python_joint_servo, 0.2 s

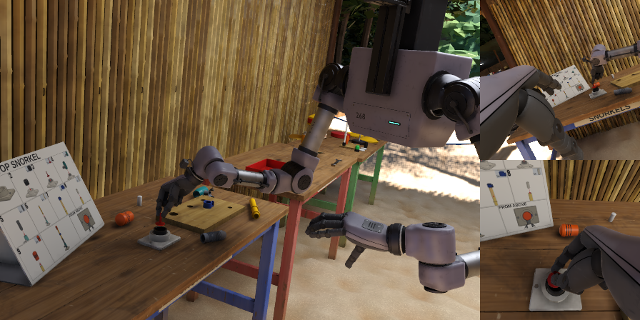R joints 11 5 90 -19 -71 91, 559 -367 96, 45 24 -86, 22 -96 -15, 0, tips 14 38 124, 21 53 126, 5 44 63, -12 42 56, -28 40 51. L joints -13 32 101 -72 57 108, 389 182 202, 17 -64 -75, -52 59 -62, 96, tips 15 12 123, 26 -105 124, 5 -106 125, -16 -106 122, -40 -102 103. Torso joints 489. Base. Camera 1113 832 587, -55 -80 -22, -83 54 11
right.servo_j([0.185, 0.094, 1.574, -0.333, -1.232, 1.591])
right.gripper.move(0.000)
right.move_thumb(0.014, 0.038, 0.124)
right.move_index(0.021, 0.053, 0.126)
right.move_middle(0.005, 0.044, 0.063)
right.move_ring(-0.012, 0.042, 0.056)
right.move_little(-0.028, 0.040, 0.051)
left.servo_j([-0.222, 0.563, 1.768, -1.254, 0.990, 1.892])
left.gripper.move(0.096)
left.move_thumb(0.015, 0.012, 0.123)
left.move_index(0.026, -0.105, 0.124)
left.move_middle(0.005, -0.106, 0.125)
left.move_ring(-0.016, -0.106, 0.122)
left.move_little(-0.040, -0.102, 0.103)
torso.move(0.489)
base.move(0.000, 0.000, 0.000)

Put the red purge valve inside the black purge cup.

right.servo_j([0.181, 0.095, 1.569, -0.332, -1.222, 1.595])
right.move_thumb(0.018, 0.049, 0.121)
right.move_index(0.020, 0.041, 0.121)
right.move_ring(-0.012, 0.043, 0.056)
right.move_little(-0.027, 0.040, 0.051)
